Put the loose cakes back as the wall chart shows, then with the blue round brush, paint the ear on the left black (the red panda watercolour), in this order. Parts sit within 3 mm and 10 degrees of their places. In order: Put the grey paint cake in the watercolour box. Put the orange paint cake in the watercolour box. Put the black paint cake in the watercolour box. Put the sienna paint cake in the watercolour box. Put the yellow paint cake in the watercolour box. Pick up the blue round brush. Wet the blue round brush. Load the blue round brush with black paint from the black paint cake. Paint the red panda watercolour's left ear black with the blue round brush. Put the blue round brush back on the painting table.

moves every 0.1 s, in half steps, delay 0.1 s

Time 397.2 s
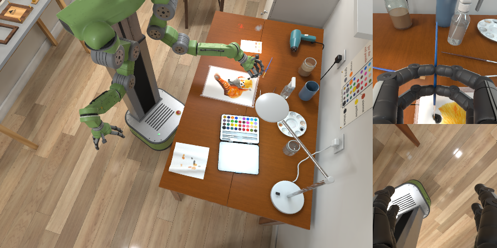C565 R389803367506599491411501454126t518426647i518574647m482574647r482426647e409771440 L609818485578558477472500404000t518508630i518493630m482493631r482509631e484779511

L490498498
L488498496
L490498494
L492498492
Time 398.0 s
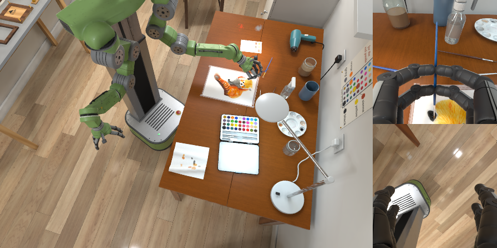C565 R389803367506599491411501454126t518426647i518574647m482574647r482426647e409771440 L607818483578558477472500404000t518508630i518493630m482493631r482509631e482779510

L502498494
L504498496
L504498498
L504498498
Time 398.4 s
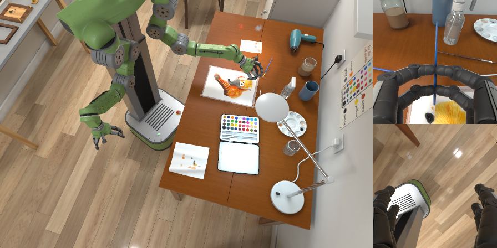C565 R389803367506599491411501454126t518426647i518574647m482574647r482426647e409771440 L608818481578558477472500404000t518508630i518493630m482493631r482509631e483778510

L502498502
L502498504
L506498504
L508498504
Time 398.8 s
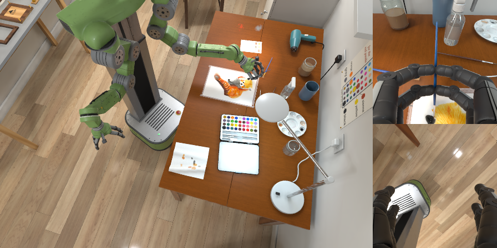C565 R389803367506599491411501455126t518426647i518574647m482574647r482426647e409771440 L609818482578558477472500404000t518508630i518493630m482493631r482509631e485778510

L506498508
L504500512
L500500512
L498498510
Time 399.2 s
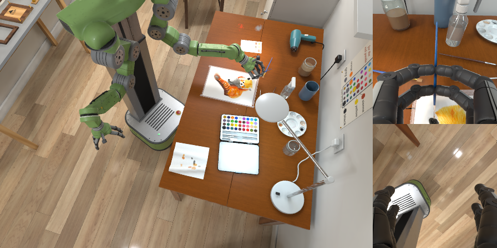C565 R389803367506599491411501454126t518426647i518574647m482574647r482426647e409771440 L611818484578558477472500404000t518508630i518493630m482493631r482509631e486778510

L498498510
L498500510
L498498506
hold
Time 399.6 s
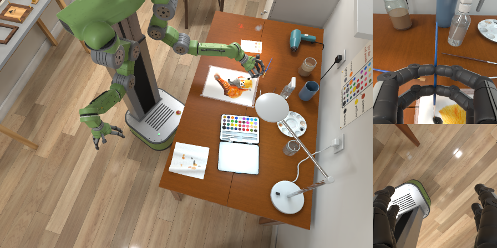C565 R389803367506599491411501455126t518426647i518574647m482574647r482426647e409771440 L611818485578558477472500404000t518508630i518493630m482493631r482509631e485778511

L500494502
L498490502
L498484502
L498482500
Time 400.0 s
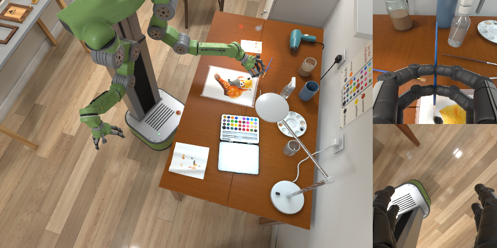C565 R389803367506599491411501455126t518426647i518574647m482574647r482426647e409771440 L610816485578558477472500404000t518508630i518493630m482493631r482509631e485778511

L500486500
hold
hold
hold
L494506492
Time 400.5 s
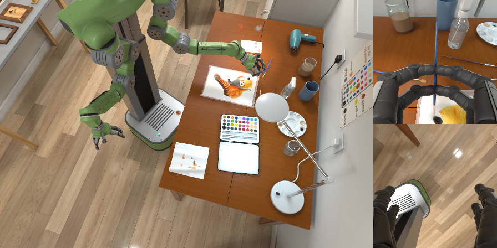C565 R389803367506599491411501455126t518426647i518574647m482574647r482426647e409771440 L611814485578558477472500404000t518508630i518493630m482493631r482509631e485778511

L488512486
L490512490
L496510496
hold
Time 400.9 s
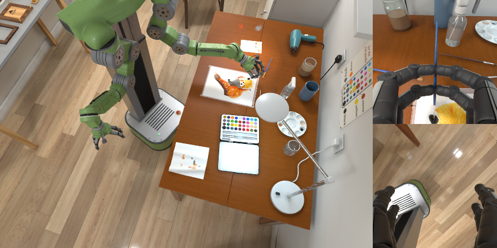C565 R389803367506599491411501454126t518426647i518574647m482574647r482426647e409771440 L609817483578558477472500404000t518508630i518493630m482493631r482509631e484778510

L500504500
hold
L498500502i499525475m499523484r499476484
L496498504
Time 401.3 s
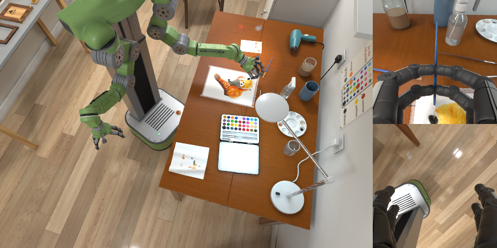C565 R389803367506599491411501454126t518426647i518574647m482574647r482426647e409771440 L609818483578558477472500404000t518508630i518493630m482493631r482509631e484778510

L494498504
L494498502i499525474m499523483r499476483
hold
L498498500
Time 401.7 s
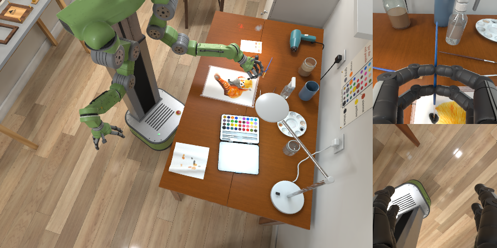C565 R389803367506599491411501455126t518426647i518574647m482574647r482426647e409771440 L609818484578558477472500404000t518508630i518493630m482493631r482509631e483778510

L498496500
L498494500
L498490502
L498484502
L498482502
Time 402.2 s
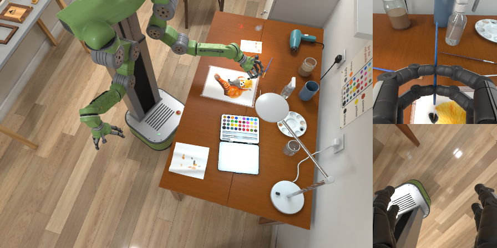C565 R389803367506599491411501454126t518426647i518574647m482574647r482426647e409771440 L608816484578558477472500404000t518508630i518493630m482493631r482509631e483778510

L498488500
L500494500
hold
Lt501485489i499525475m499523483r499476483
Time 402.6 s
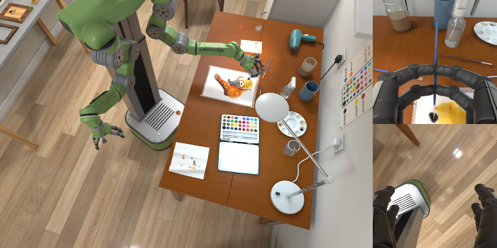C565 R389803367506599491411501454126t518426647i518574647m482574647r482426647e409771440 L608814484578558477472500404000t518508630i518493630m482493631r482509631e483778510

L498496502502502500500i499525475m499523483r499476483
L492484512516508502500i499525475m499523483r499476483
L489472524534518503500i499525474m499523482r499476482
L483472534548528507500t499486489i499525474m499523482r499476482
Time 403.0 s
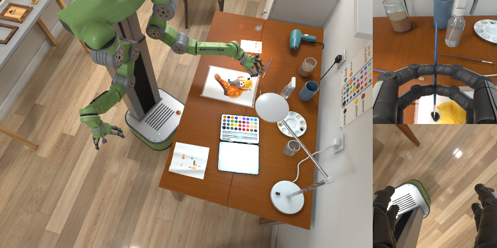C565 R389803367506599491411501455126t518426647i518574647m482574647r482426647e409771440 L608812485577560479468508406000t519507630i518493630m482493631r482509631e483776511

L479478540558536509500i499525474m499523482r499475482
L477486545560540511500i499525475m499523483r499475483
L477490547558544515500i499525475m499523483r499476483
L477494547556548517500i499525474m499523482r499476482
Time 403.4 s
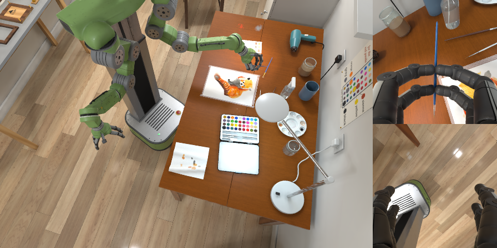C565 R389803367506599491411501455126t518426647i518574647m482574647r482426647e409771440 L603809494568573487442541429000t519507630i518493630m482493631r482509631e485773511

L479494546554550519500
L479496548550552521500
L477500549548554521500
L477502547545558523500
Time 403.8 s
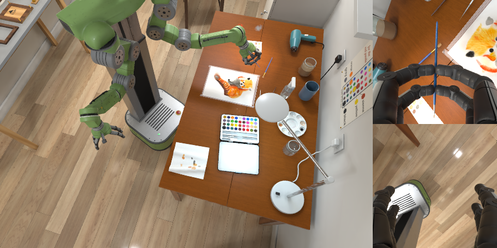C565 R389803367506599491411501454126t518426647i518574647m482574647r482426647e409771440 L598808505553585495417551476000t519507630i518493630m482493631r482509631e489770512

L477504549539560525500i499525475m499523482r499476482e530490507
L477506549535562525500e532492509
L477510549531562527500e530490509
L477514549527564527500e532488511
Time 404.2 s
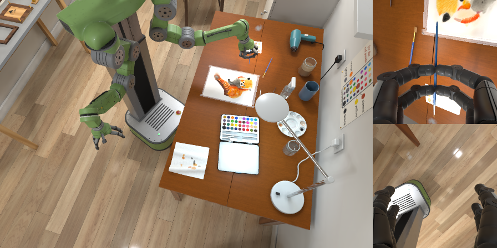C565 R389803367506599491411501455126t518426647i518574647m482574647r482426647e409771440 L592810515536593500411535530000t519507630i518493630m482493631r482509631e496768514

L477518549523566527500e530490513
L477524549517566528500e530492515
L477532549513566526500e530496515
Re500498500 L479542544509562524500e526504515
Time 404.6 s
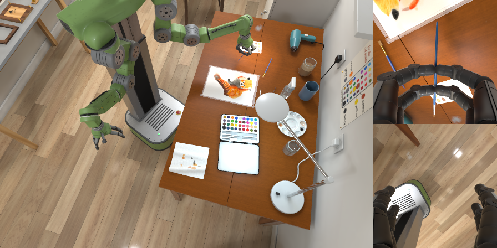C565 R389803367506599491411501454126t518426647i518574647m482574647r482426647e409771440 L587815526517599501433511574000t519507630i518493630m482493631r482509631e502767517

L481550538505556522500
L485558530502544516500
L488562520500530512500
L492556512500516506500
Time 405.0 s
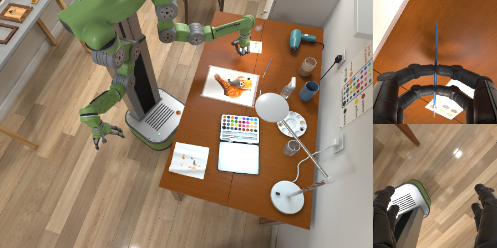C565 R389803367506599491411501455126t518426647i518574647m482574647r482426647e409771440 L583827533502600500465501594000t519507630i518493630m482493631r482509631e506769520

L496544506500506500500
L498534500500502500500
L498522500
L498510500
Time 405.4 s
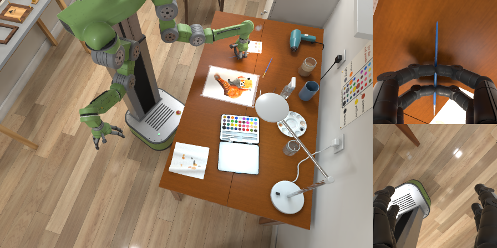C565 R389803367506599491411501455126t518426647i518574647m482574647r482426647e409771440 L583837534500600500470500595000t519507630i518493630m482493631r482509631e507772520

hold
L498498500502500498500
hold
hold
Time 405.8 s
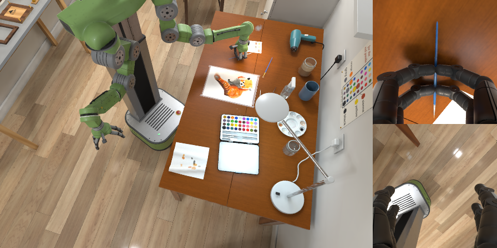C565 R389803367506599491411501455126t518426647i518574647m482574647r482426647e409771440 L583838534500600500470500595000t519507630i518493630m482493631r482509631e507772520

Lt500489493i499520482m499519487r499480487
L498496500t500496498i500508495m500507496r500493496
Lt500501500i500499500m500499500r500500501
L498492500t500502500r500501500
L498480500t500502500i500498500m500498500r500502500
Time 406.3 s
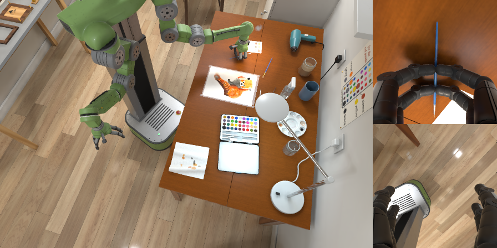C565 R389803367506599491411501455126t518426647i518574647m482574647r482426647e409771440 L582837534500600500470500595000t519508630i518493630m482493631r482509632e506772520

L498464500t500504500i500495500m500495500r500504499
L494444500t500509500i500490500m500490499r500509499
L488428498t500514500i500486500m500486499r500513499
L480418496t500516501i500484500m500484500r500516500
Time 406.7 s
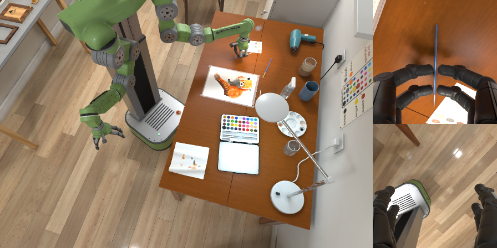C565 R389803367506599491411501455126t518426647i518574647m482574647r482426647e409771440 L582828534501600501470500595013t519515630i518486630m482486631r482514631e505769520

L472416497
L464420495t500505501
L458426493
L460440493
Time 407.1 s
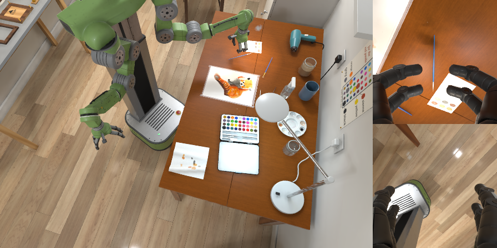C565 R389803367506599491411501455126t518426647i518574647m482574647r482426647e409771440 L576811533501600501470500595040t519528632i518473630m482473631r482528631e499762519

L468454495t500500499
L482476498
L494492500
hold
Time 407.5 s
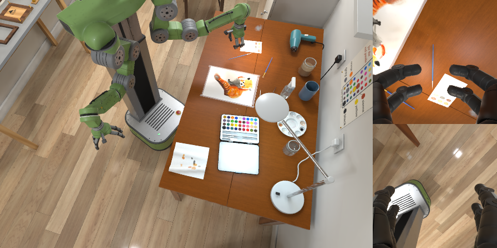C565 R389803367506599491411501454126t518426647i518574647m482574647r482426647e409771440 L570803532501600501470500595040t519528631i518472630m482472631r482528631e496759518

hold
hold
hold
hold
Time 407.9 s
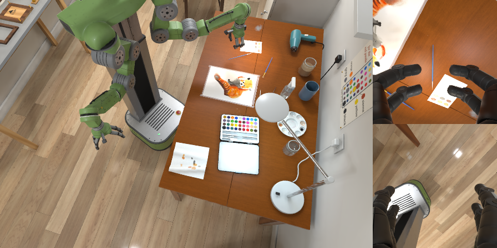C565 R389803367506599491411501455126t518426647i518574647m482574647r482426647e409771440 L570803532500600500470500595040t519528631i518472630m482472631r482528631e497759518

hold
hold
hold
hold
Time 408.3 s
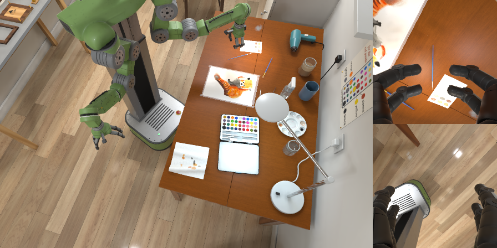C565 R389803367506599491411501455126t518426647i518574647m482574647r482426647e409771440 L570803532500600500470500595040t519528631i518472630m482472631r482528631e497759518

hold
hold
hold
hold
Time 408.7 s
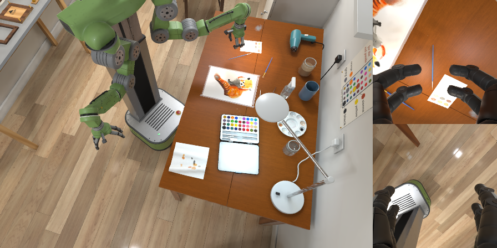C565 R389803367506599491411501455126t518426647i518574647m482574647r482426647e409771440 L570803532500600500470500595040t519528631i518472630m482472631r482528631e497759518

done
